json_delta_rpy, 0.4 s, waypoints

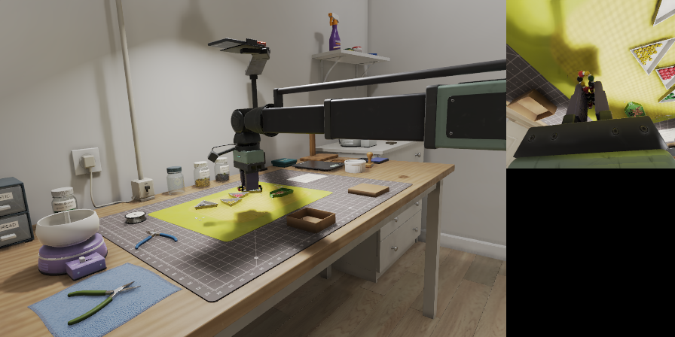R 790 -59 84, -1 0 -100, 95 -32 -1, 15. Base. Camera 161 552 293, 70 -70 -18, -71 -70 -6

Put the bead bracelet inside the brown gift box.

{"arm": {"position": {"x": -157.1, "y": -13.3, "z": 0.0}, "rotation": {"roll": 0.0, "pitch": -0.6, "yaw": -21.5}, "grip": 0.13}, "base": {"forward": 0.0, "left": -0.2, "turn_left": 0.0}}
